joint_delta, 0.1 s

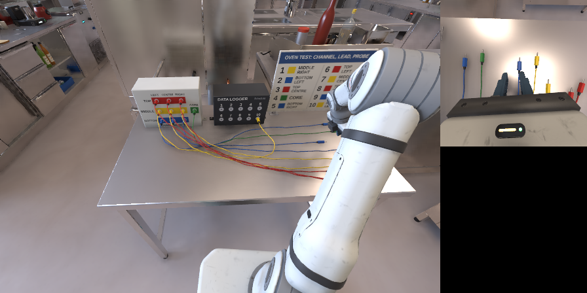R joints 24 29 97 -37 40 78, 592 -329 81, 14 -48 -86, -97 -26 -1, 24. Torso joints 438. Base. Head 3 46. Camera 4 154 591, 70 4 -72, 5 -100 0

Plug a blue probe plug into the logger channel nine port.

R514525478491524548500 B500500500
